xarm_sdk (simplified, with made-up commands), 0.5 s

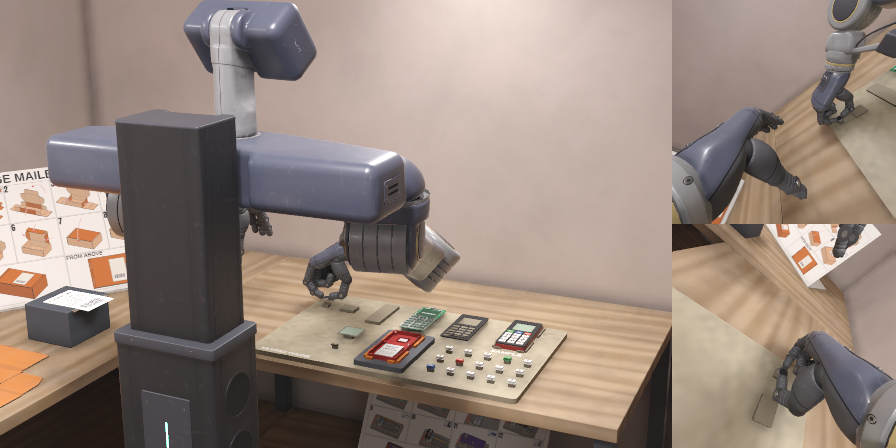R 575 144 24, -1 3 -100, 1 100 3, 5, tips 18 32 107, 18 60 108, 6 44 69, -10 40 62, -22 40 56. L 467 252 161, 26 0 -97, -97 0 -26, 96, tips 15 12 123, 21 -106 124, 4 -106 125, -13 -107 122, -28 -104 102. Base. Camera -1191 -782 760, 86 44 -28, 45 -89 -2
right.set_servo_cartesian([575.3, 143.9, 24.4, 178.5, -0.4, 179.4])
right.set_gripper_position(42)
right.move_thumb(17.7, 31.9, 106.6)
right.move_index(18.0, 59.9, 108.5)
right.move_middle(6.4, 43.5, 69.2)
right.move_ring(-9.9, 40.4, 61.6)
right.move_little(-21.7, 39.7, 56.0)
left.set_servo_cartesian([467.0, 251.8, 161.0, -165.2, -0.1, -89.8])
left.set_gripper_position(850)
left.move_thumb(15.0, 12.0, 123.1)
left.move_index(21.1, -105.7, 124.2)
left.move_middle(4.0, -106.2, 125.3)
left.move_ring(-12.6, -106.9, 121.5)
left.move_little(-28.2, -104.4, 102.2)
base.move(0.0, 0.0, 0.0)

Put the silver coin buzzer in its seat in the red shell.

right.set_servo_cartesian([532.2, 67.7, 47.0, 178.4, -0.3, 179.4])
right.set_gripper_position(11)
right.move_thumb(17.6, 33.0, 105.5)
right.move_index(19.0, 55.9, 106.5)
right.move_middle(6.4, 43.5, 68.7)
right.move_ring(-9.9, 40.9, 61.0)
right.move_little(-20.7, 39.7, 55.0)
left.set_servo_cartesian([466.7, 251.2, 161.3, -165.2, 0.0, -89.8])
base.move(-0.1, 0.2, 0.0)
